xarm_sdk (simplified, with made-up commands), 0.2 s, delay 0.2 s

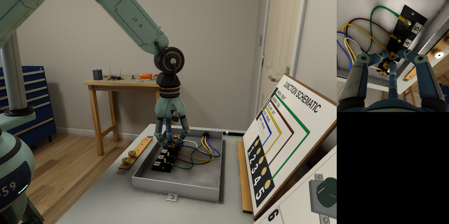R 462 239 45, 1 0 -100, -100 9 -1, 24, tips 0 -20 147, 17 10 147, -17 10 146. Base. Camera 622 -348 343, -26 91 -31, 96 26 -3
arm.set_servo_cartesian([462.3, 239.3, 44.9, -179.7, 0.2, -95.2])
arm.set_gripper_position(143)
arm.move_thumb(0.0, -20.1, 147.0)
arm.move_index(17.4, 9.8, 147.0)
arm.move_middle(-16.8, 10.1, 146.1)
base.move(0.0, 0.0, 0.0)

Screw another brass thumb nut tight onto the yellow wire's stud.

arm.set_servo_cartesian([462.2, 239.2, 39.7, -179.6, 0.1, -72.4])
arm.set_gripper_position(144)
arm.move_thumb(0.0, -20.2, 147.0)
arm.move_index(17.8, 9.8, 147.0)
arm.move_middle(-16.4, 10.0, 146.1)
